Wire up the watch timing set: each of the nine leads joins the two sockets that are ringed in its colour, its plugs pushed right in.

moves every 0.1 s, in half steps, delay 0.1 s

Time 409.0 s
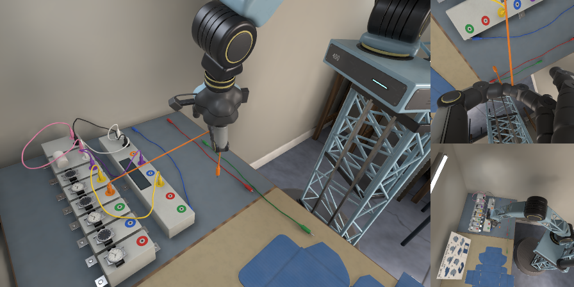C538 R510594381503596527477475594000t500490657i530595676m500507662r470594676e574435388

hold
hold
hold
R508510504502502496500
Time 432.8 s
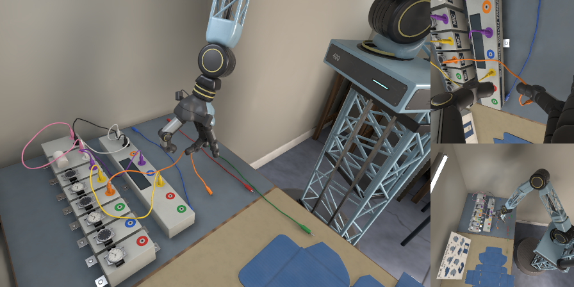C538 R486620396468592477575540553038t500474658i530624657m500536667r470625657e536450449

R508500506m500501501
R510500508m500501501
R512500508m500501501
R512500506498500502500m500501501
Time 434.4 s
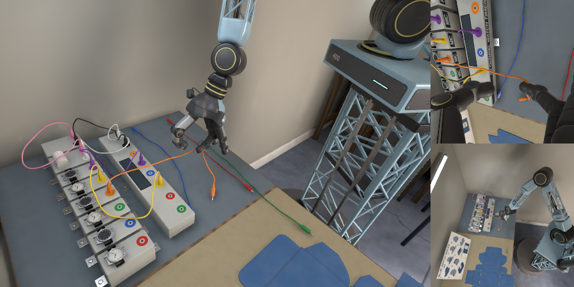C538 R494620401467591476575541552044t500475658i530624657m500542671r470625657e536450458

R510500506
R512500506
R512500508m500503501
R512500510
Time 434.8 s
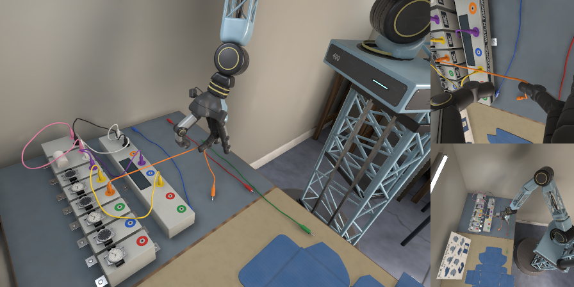C538 R496620402466591476575541552042t500475658i530624657m500540672r470625657e536450460

R512500510
R512500508m500506501
Rm500506501
Rm500506501
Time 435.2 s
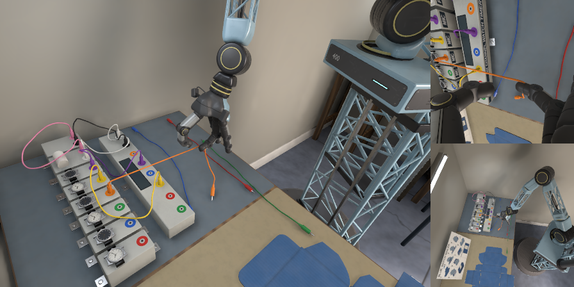C538 R497620403466591476574541552037t500474658i530624657m500535672r470625657e537450462

Rm500506501
Rt500497500m500509500
R502502502504500496500t500491500m500506495
R498504498508498492500m500503490
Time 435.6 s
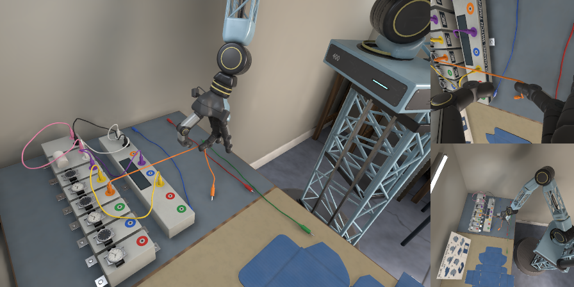C538 R497620403467591476575541552036t500473658i530624657m500533671r470625657e537450463

R494504492512496488500m500505493
R492504490512496486500m500503494
R492502492512498488500m500502497
R494504494512498488500m500501497
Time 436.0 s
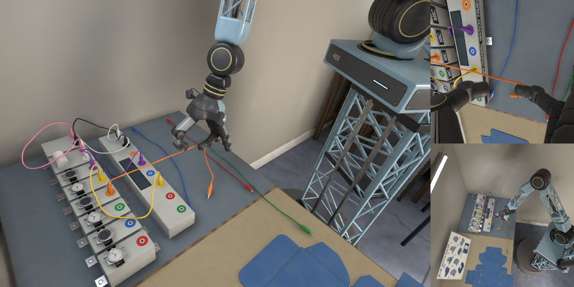C538 R496621402474595482576531557043t500466658i530624657m500532661r470625657e539447447

R492502492510496490500
R490504490510496490500
R492504492512496490500m500501500
R494504492512496488500m500500501
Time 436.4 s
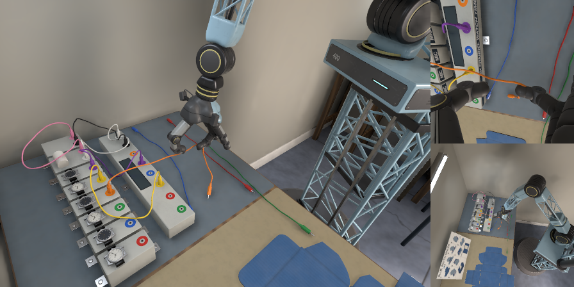C538 R495622401482598488576522561044t500466658i530624657m500533659r470625657e543446426

R498504494514496486500
R500506498516496486500e527524399
R500508496518494482500
R500512498523492479500
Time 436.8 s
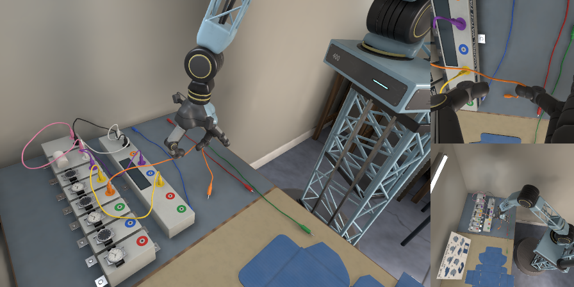C538 R494623400492600497576508565044t500465658i530624657m500533660r470625657e548449405

R500514496525490477500e525560391
R502514496525490479500e523564403
R502512498523492479500e516566418
R502512498523492477500e508566434
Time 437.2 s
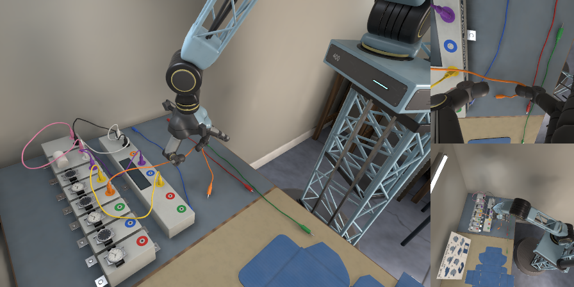C538 R495626399508599513571485569044t500465658i530624657m500533660r470625657e553459384

R502512498525492477500
R504514500525492477500
R506512500523490477500
R504512502523490477500
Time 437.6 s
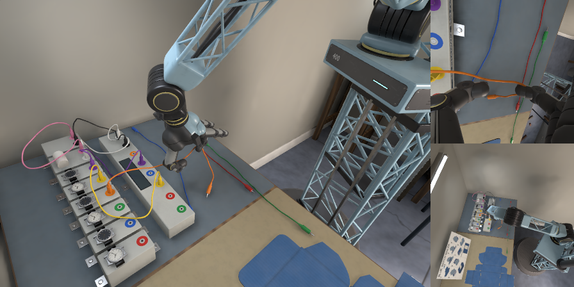C538 R496628400523593530562462568044t500465658i530624657m500533660r470625657e554473372

R504512500523492477500
R506512500523492479500
R504508502516494484500
hold
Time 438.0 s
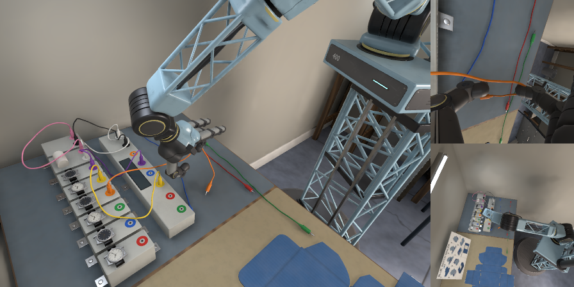C538 R497630400535582546550443565044t500465658i530624657m500533660r470625657e552487366

R500500502502500498500
hold
hold
hold
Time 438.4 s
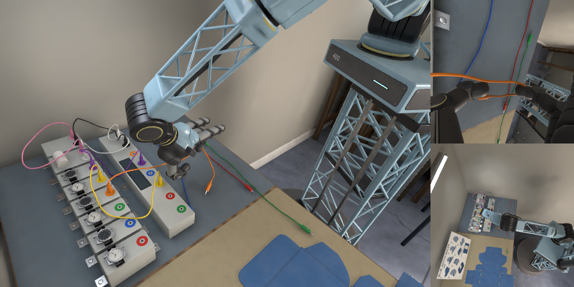C538 R497630400536580548549440564044t500465658i530624657m500533660r470625657e552491365

R500500500
hold
R504500502
R508500504
